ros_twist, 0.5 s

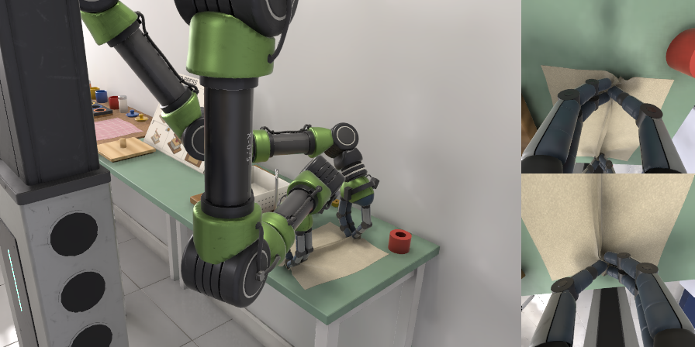R 377 -45 24, 0 -1 -100, -3 -100 1, 0, tips 0 -10 145, 12 3 146, -12 4 147. L 582 -52 25, 0 1 -100, -3 -100 -1, 0, tips 0 8 146, 12 -4 147, -12 -3 147. Base. Camera -292 -703 631, 60 70 -39, 76 -65 1

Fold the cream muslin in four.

right_twist: {linear: {x: 0.000, y: -0.001, z: 0.028}, angular: {x: 0.00, y: 0.00, z: 0.00}}
right_gripper: {position: 0.000}
right_thumb: {thumb_x: 0.000, thumb_y: 0.000, thumb_z: 0.000}
right_index: {index_x: 0.000, index_y: 0.000, index_z: 0.000}
right_middle: {middle_x: 0.000, middle_y: 0.000, middle_z: 0.000}
left_twist: {linear: {x: -0.002, y: -0.001, z: 0.028}, angular: {x: 0.00, y: 0.00, z: 0.00}}
left_gripper: {position: 0.000}
left_thumb: {thumb_x: 0.000, thumb_y: 0.000, thumb_z: 0.000}
left_index: {index_x: 0.000, index_y: 0.000, index_z: 0.000}
left_middle: {middle_x: 0.000, middle_y: 0.000, middle_z: 0.000}
cmd_vel: {linear: {x: 0.000, y: 0.000}, angular: {z: 0.000}}
